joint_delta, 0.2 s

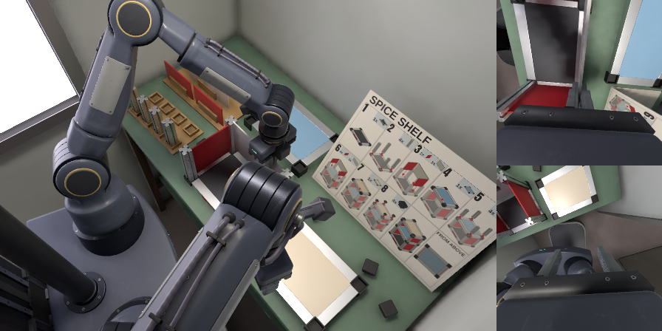R joints -64 -6 -31 103 -20 93 35, 303 -171 1146, 0 0 -100, 0 -100 0, 70. L joints 0 38 19 96 -37 59 145, 478 122 913, 0 0 -100, 96 28 0, 3. Torso joints 496. Base. Camera 211 -342 1746, 22 49 -85, 92 -40 0

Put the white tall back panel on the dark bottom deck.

L499512491506491482507497 B500500500
